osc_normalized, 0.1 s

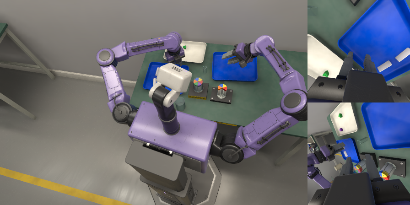R 521 -109 177, 0 71 -71, 0 -71 -71, 34. L 484 158 73, 1 0 -100, -70 71 -1, 30. Base. Camera -252 -227 1257, 35 31 -88, 37 -91 -17

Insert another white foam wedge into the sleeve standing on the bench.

[0.000, 0.000, 0.000, 0.000, 0.000, 0.000, 0.28, -0.028, 0.146, -0.023, -0.007, 0.004, -0.200, 0.37, 0.000, 0.000, 0.000]
